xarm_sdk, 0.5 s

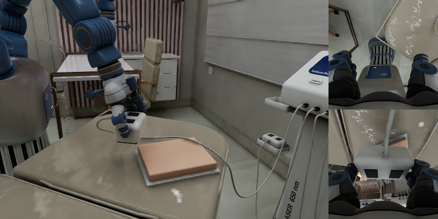R 454 -505 837, 33 -11 -94, 44 90 5, 96, tips 0 -59 117, 15 59 118, -15 59 118. L 445 -50 968, 0 0 -100, 0 -100 0, 115, tips 0 72 116, 15 -71 117, -15 -71 117. Camera 367 -1048 1061, 29 89 -34, 95 -30 3
right.set_servo_cartesian([454.1, -505.1, 836.9, 176.8, 20.1, 152.7])
right.set_gripper_position(710)
right.move_thumb(0.0, -59.2, 116.9)
right.move_index(15.4, 59.2, 118.2)
right.move_middle(-15.0, 59.2, 118.4)
left.set_servo_cartesian([445.1, -49.6, 968.0, -180.0, 0.0, 0.0])
left.set_gripper_position(850)
left.move_thumb(0.0, 72.0, 115.6)
left.move_index(15.2, -70.7, 117.3)
left.move_middle(-15.2, -70.6, 117.3)

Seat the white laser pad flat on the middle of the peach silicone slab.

right.set_servo_cartesian([513.0, -507.9, 843.0, 177.4, 18.7, 132.0])
right.set_gripper_position(603)
right.move_thumb(0.0, -48.7, 118.3)
right.move_index(15.3, 48.8, 119.4)
right.move_middle(-15.2, 49.3, 119.5)
left.set_servo_cartesian([445.2, -49.4, 968.0, -180.0, 0.0, 0.0])
